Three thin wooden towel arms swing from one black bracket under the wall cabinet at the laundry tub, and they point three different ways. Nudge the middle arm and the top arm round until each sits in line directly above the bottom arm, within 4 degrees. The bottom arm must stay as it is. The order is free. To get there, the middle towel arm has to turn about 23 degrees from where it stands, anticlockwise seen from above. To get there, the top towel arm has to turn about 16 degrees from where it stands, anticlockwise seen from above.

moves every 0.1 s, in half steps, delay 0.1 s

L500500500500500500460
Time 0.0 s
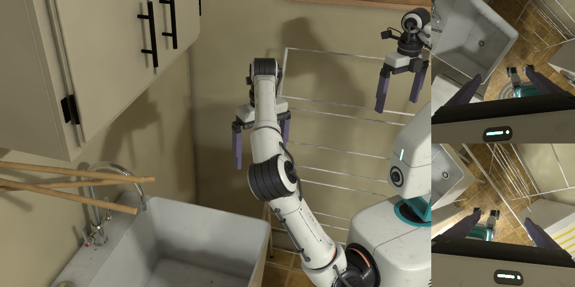C534 R635676561500600500590500543128e682645514 L527687508500600500590500543128e526648439

L496496499502500501460
L489492495508502500460
L480482488516502500500e470514465
L470474481522502502460e459524453
L461468477528504504460e453532445
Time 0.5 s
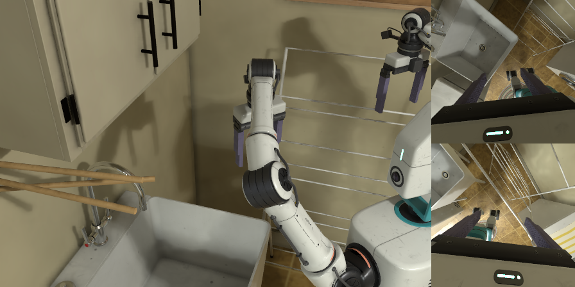C534 R636676561500600500590500543128e682645514 L524684507499600509591497542088e523649434

L455462475532504505460e447542437
L452460470536502506460e445550439
L453462468536500506461e448558442
L453464466536500506500e454562448
L456466465535500508500e457566455
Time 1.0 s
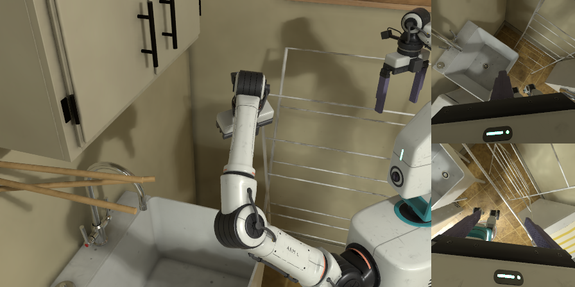C534 R635676561500600500590500543128e682644514 L511674499495591541592488538000e509662418

L457466461535498508500e461568460
L456466456535496508500e467568464
L457468453535494508500e472568467
L458470449533492509500e477566471
L459472445533490509500e481566472
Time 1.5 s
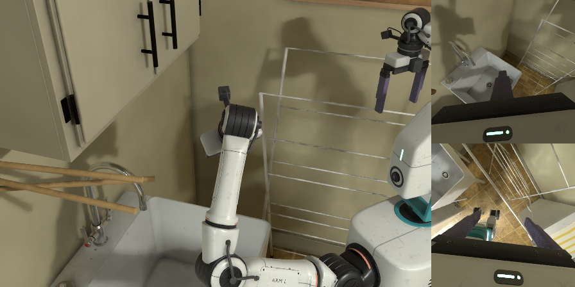C534 R635676561500600500590500543128e682645514 L499665486486571569592483536000e499681407

L461472441533490509500e484566475
L462474437533488509500e491562473
L463476433533488509500e495562474
L464476428532486511500e496562478
L463480423530484511500
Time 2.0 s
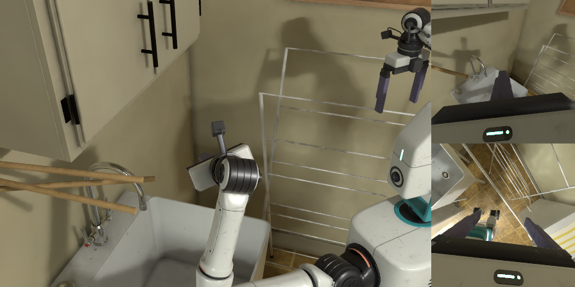C534 R635676561500600500590500543128e682645514 L488657469472543586589479540000e495699399

L465482419529482508500
L466484415529480508500
Re498500499 L467488412529478508500e516558465
L468492408529478508500e524560459
L468496401527476508500e528558460
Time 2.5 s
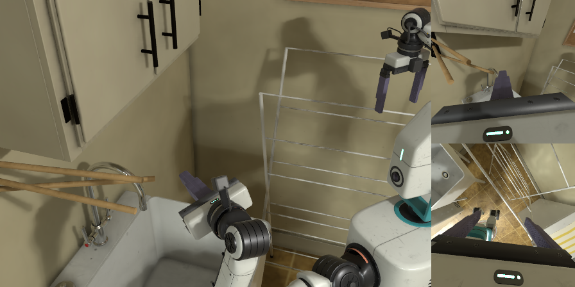C534 R635676561500600500590500543128e682644514 L479653445453515587583474550000e497715391

L469498398525474507500e532558461
L468504400524474505500
L464508398524472503500
L465510403522472502500
L468512414518476501500
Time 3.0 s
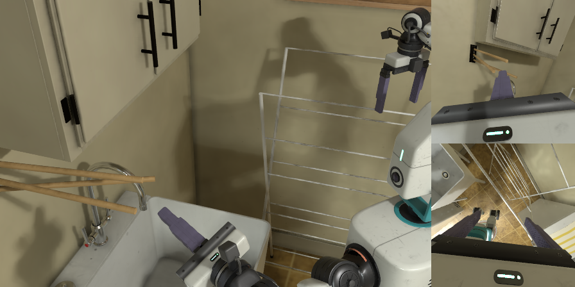C534 R635676561500600500590500543128e682645514 L469654417432493573570464562000e506731381

L475510433513482499500
L484508454509486498500e520520487
L491506474504492499500e521514485
L496502491502496501500
hold
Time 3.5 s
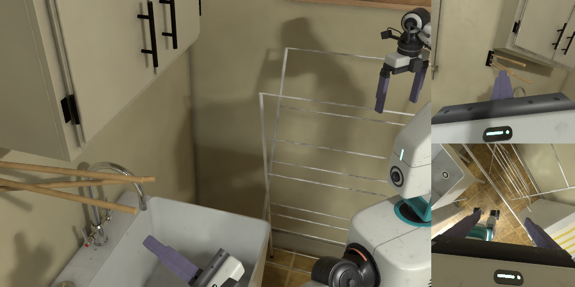C534 R635676561500600500590500543128e682644514 L465656403423487563562458567000e512738377

hold
L498500501
L488502505498498499500
L476502512494496500500
L458504523487492501500
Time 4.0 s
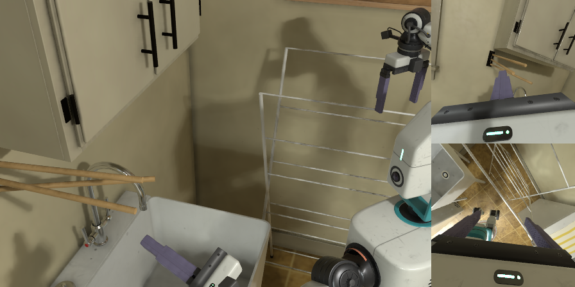C534 R635676561500600500590500543128e682644514 L463657404422487562561459568000e512739377

L444504530483490501500
L439504533481488501500
L443504534481486503500e491482502
L456502538481486503500e488482505
L472500542481490503500e489478503
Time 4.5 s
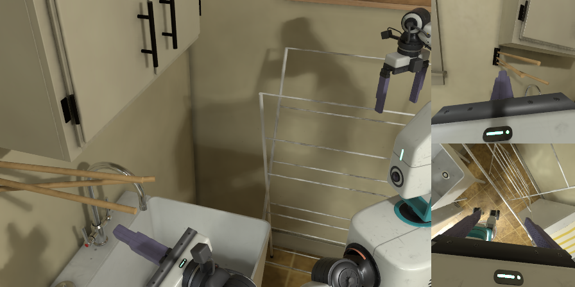C534 R635676561500600500590500543128e682644514 L448658413416496554553472580000e511736377

L492500543483494501500e491480502
L508502544487496501500e493484502
L514500546492498500500e493486504
L516500548492502500500e490486507
L515500556491506504500
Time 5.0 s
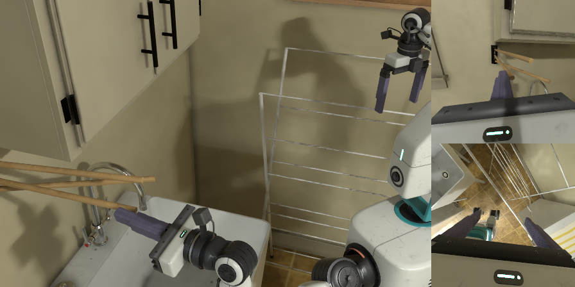C534 R635676561500600500590500543128e682644514 L447658425414502551550483585000e509730378

L517500565488510505500
L515500573488510505500
L512500574488510505500
L510502576488510505500
L507502573491508504500
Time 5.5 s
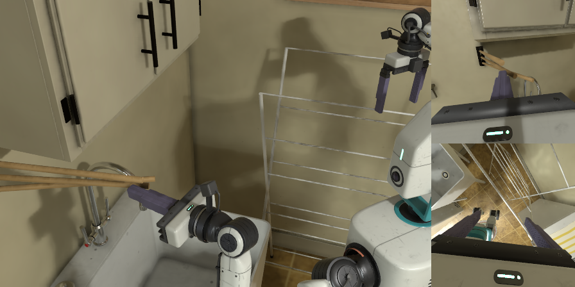C534 R635676561500600500590500543128e682644514 L451658444418505557557495582000e506726380

L503500563491506502500e479482521
L500500552493506502500
L500500537495504503500
L500500523
L499498510499502502500
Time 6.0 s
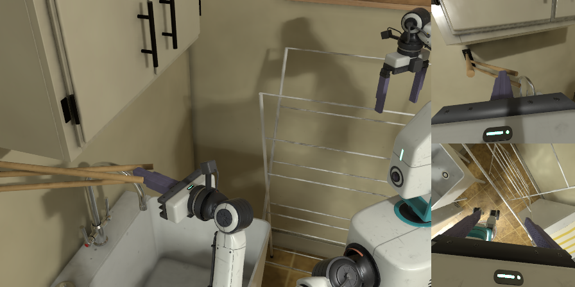C534 R635676561500600500590500543128e682644514 L452658458421507561561502579000e502721384

hold
L500502500
hold
L502500499
L510500494499500502500
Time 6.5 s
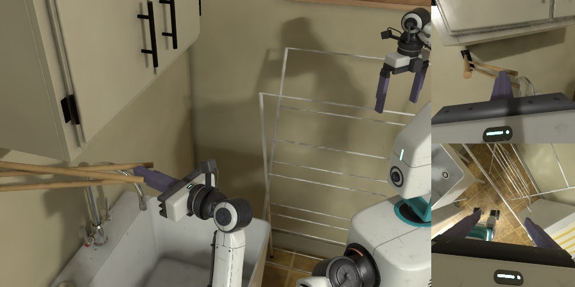C534 R635676561500600500590500543128e682644514 L452658459421506561561502579000e502721384

L524498488501498504500
L541494474502498507500
L553488461504496509500
L554478440507492512500e509522490
L547470422508490515500e507520496
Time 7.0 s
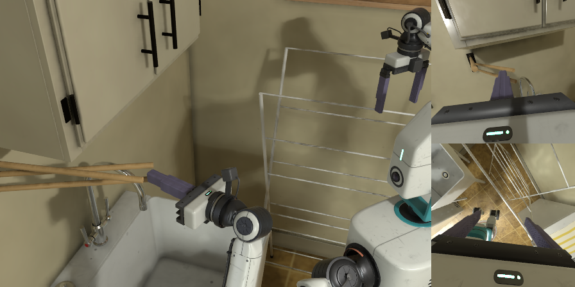C534 R635676561500600500590500543128e682644514 L462656452419500559559505581000e504723382

L528466408509488513500
L508466405509484511500
L493470413510482507500
L484478425511484505500
L482488445507488504500
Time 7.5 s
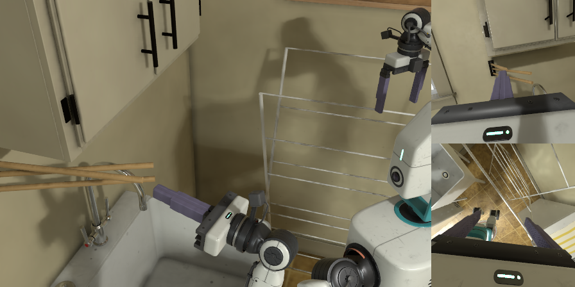C534 R635676561500600500590500543128e682644514 L466647428413486547547502588000e506727380

L485494465506490502500e502510499
L492496485504494501500e499502502
L497498497e500502500
Le500502500
hold
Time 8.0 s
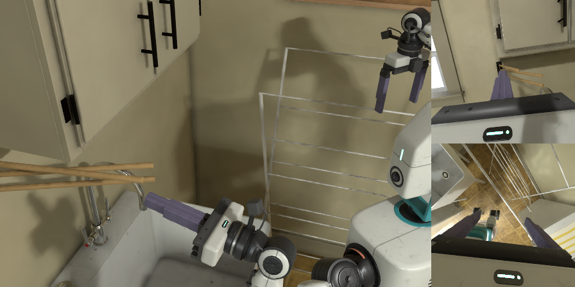C534 R635676561500600500590500543128e682644514 L463646421410483541542500591000e507729379

hold
L487500503
L471500506498498499500
L453502514495496496500
L442502523491496495500
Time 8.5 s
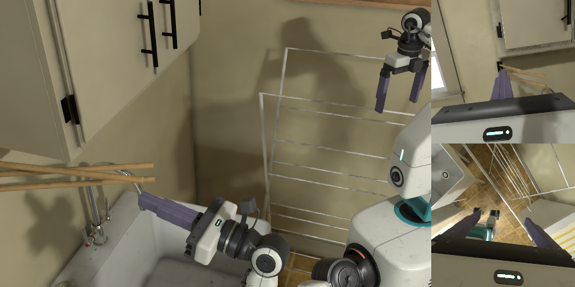C534 R635676561500600500590500543128e682644514 L459646422410484540541500591000e508730379

L450502536488496497500
L467502545488496497500e484474514
L489500547492498498500e479478521
L503500547494500500500e485482517
L511500551491502502500
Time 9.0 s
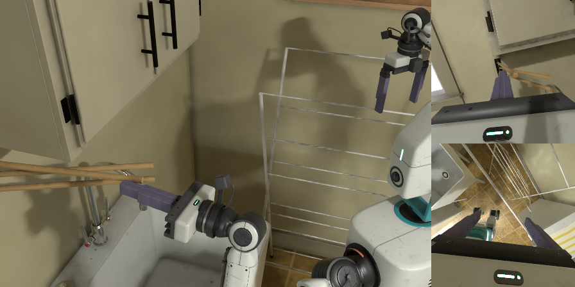C534 R635676561500600500590500543128e682644514 L450646433408491539538508592000e504724381

L510500559489506503500
L508500569488508505500
L505500572486508504500
L504500568486508504500
L501500556491506504500
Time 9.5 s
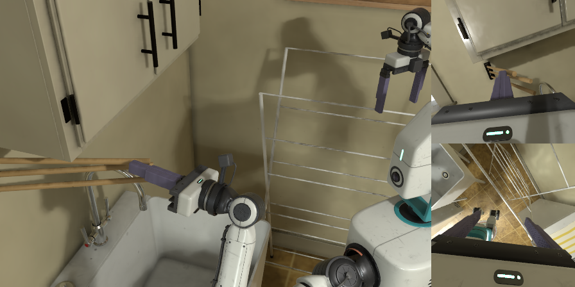C534 R635676561500600500590500543128e682644514 L452646451411492545543519588000e501718386

L499500539493504502500
L499500525
L499500510498502501500
hold
L500500500
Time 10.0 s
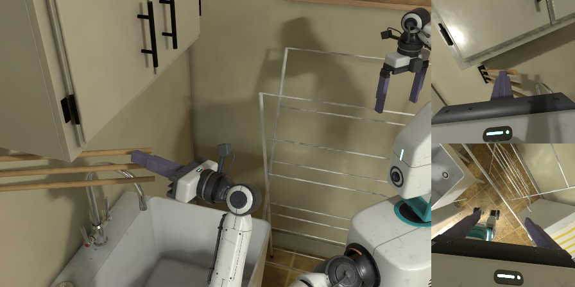C534 R635676561500600500590500543128e682644514 L451646458413493548545525586000e499715389

hold
L502500501
L513500497
L531500494500500500540
L553498490499500502540
L573496492501502504540
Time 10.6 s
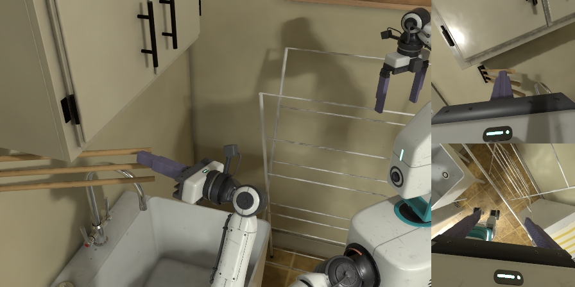C534 R635676561500600500590500543128e682644514 L456646458413493548545525586000e499715389

L590492496501506513540
L598488501498510522540
L584484503497510526540
L567482506495510524540e502506501
L545486509497508518540e501506504
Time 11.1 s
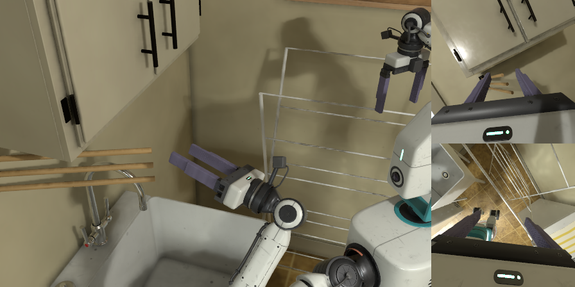C534 R636676561500600500590500543128e682644514 L480643457419479554546534582082e499715388

L529490508499506512537
L513494504
L504498501499502502500
hold
hold
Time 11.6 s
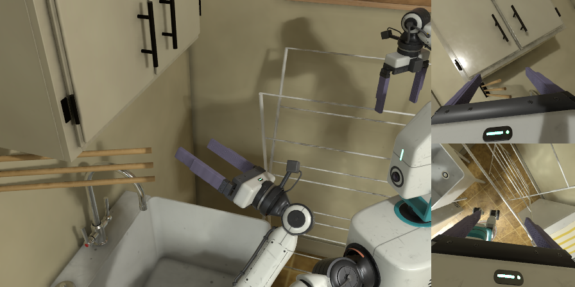C534 R635676561500600500590500543128e682644514 L485641459423473557546538580128e499716389

hold
hold
hold
hold
hold
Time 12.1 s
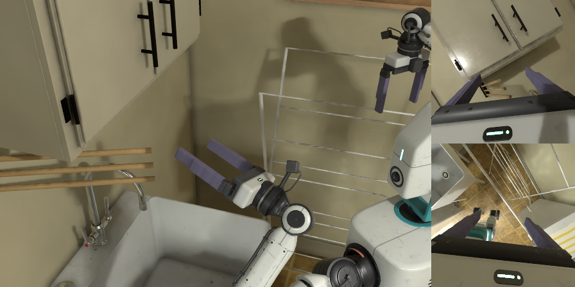C534 R635676561500600500590500543128e682644514 L485641459423473557546538580128e499716389

hold
hold
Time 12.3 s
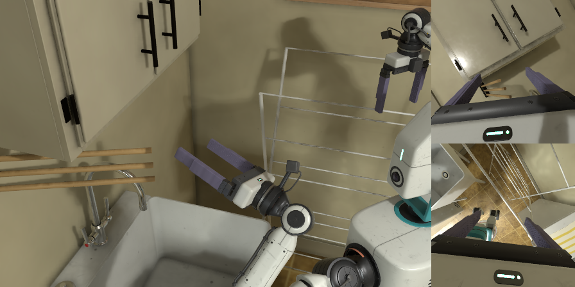C534 R635676561500600500590500543128e682644514 L485641459423473557546538580128e499716389

hold
hold
hold
hold
hold
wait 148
done
